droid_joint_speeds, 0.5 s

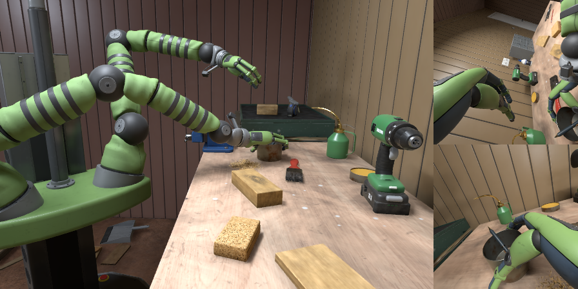R joints -67 77 -6 63 -24 -14 76, 385 626 40, -27 78 -57, 86 46 22, 102, tips 15 -19 141, 23 97 144, 6 98 144. L joints 12 -39 -33 124 -139 -34 51, 334 603 281, 62 44 -65, -77 51 -38, 19, tips 14 -24 147, 23 -58 144, 6 -58 144. Torso joints 372. Camera 1052 -286 335, -70 67 -24, 69 72 0

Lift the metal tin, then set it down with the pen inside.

[0.00, 0.00, 0.00, 0.00, 0.00, 0.00, 0.00, 0.13, 0.000, -0.073, -0.015, 0.004, 0.049, 0.005, -0.001, 0.033, 0.003, 0.00, 0.00, 0.00, 0.00, 0.00, 0.00, 0.00, 0.84, 0.000, 0.000, 0.000, 0.000, 0.000, 0.000, 0.000, 0.000, 0.000, 0.000]
